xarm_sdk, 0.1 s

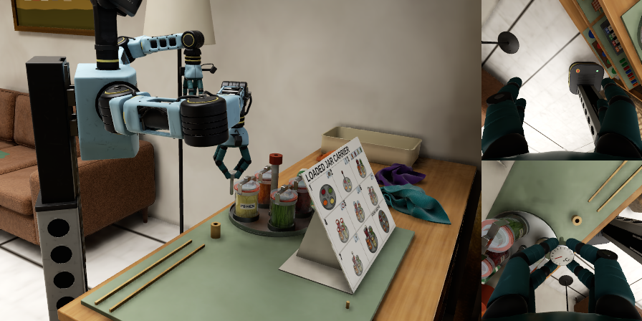R 364 -197 198, 0 0 -100, -99 12 0, 9, tips 20 -12 130, 19 14 130, -19 14 130, -19 -14 130. L 364 324 309, 0 0 -100, 0 -100 0, 112, tips 19 66 131, 19 -66 131, -19 -66 131, -19 66 131. Base. Camera 18 -1311 611, 30 90 -31, 95 -31 3
right.set_servo_cartesian([364.4, -197.4, 198.2, 179.7, 0.1, -97.1])
right.set_gripper_position(71)
right.move_thumb(19.7, -11.7, 129.7)
right.move_index(18.6, 13.8, 129.9)
right.move_middle(-18.6, 14.4, 130.3)
right.move_ring(-18.6, -14.1, 130.0)
left.set_servo_cartesian([363.6, 324.2, 309.4, -180.0, 0.1, 0.0])
left.set_gripper_position(850)
left.move_thumb(18.6, 66.1, 131.0)
left.move_index(18.6, -66.1, 131.0)
left.move_middle(-18.6, -66.1, 131.0)
left.move_ring(-18.6, 66.1, 131.0)
base.move(0.0, 0.0, 0.0)

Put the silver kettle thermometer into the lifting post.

right.set_servo_cartesian([414.1, -176.4, 243.7, 179.9, 0.3, -97.0])
right.set_gripper_position(0)
right.move_thumb(18.6, 2.9, 123.2)
right.move_index(18.6, -9.9, 117.3)
right.move_middle(-18.6, -10.8, 117.2)
right.move_ring(-18.6, 9.7, 117.3)
left.set_servo_cartesian([363.3, 324.3, 309.5, -180.1, 0.1, 0.0])
